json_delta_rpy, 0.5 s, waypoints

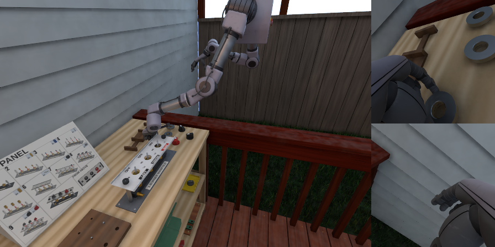R 399 -330 286, 0 0 -100, 100 0 0, 96, tips 15 -12 123, 26 105 124, 5 106 125, -16 106 122, -40 102 103. L 467 367 18, 0 0 -100, -77 64 0, 37, tips 15 -8 125, 23 -77 126, 5 -44 74, -11 -40 66, -27 -37 59. Base. Camera -87 1185 686, 33 -80 -49, -93 -36 -4

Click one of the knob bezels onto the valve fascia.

{"right": {"position": {"x": -0.6, "y": -0.2, "z": 0.8}, "rotation": {"roll": 0.6, "pitch": 0.3, "yaw": -0.3}, "thumb": {"thumb_x": 0.0, "thumb_y": 0.1, "thumb_z": 0.0}}, "left": {"position": {"x": 0.0, "y": 0.0, "z": 14.0}, "grip": 0.21, "thumb": {"thumb_x": 0.8, "thumb_y": -9.8, "thumb_z": -1.0}, "index": {"index_x": -0.2, "index_y": 11.5, "index_z": -1.8}, "middle": {"middle_x": 0.0, "middle_y": 0.0, "middle_z": -3.0}, "ring": {"ring_x": 0.0, "ring_y": 0.0, "ring_z": -3.0}, "little": {"little_x": 0.0, "little_y": 0.0, "little_z": -2.0}}, "base": {"forward": 0.0, "left": 0.6, "turn_left": 0.0}}
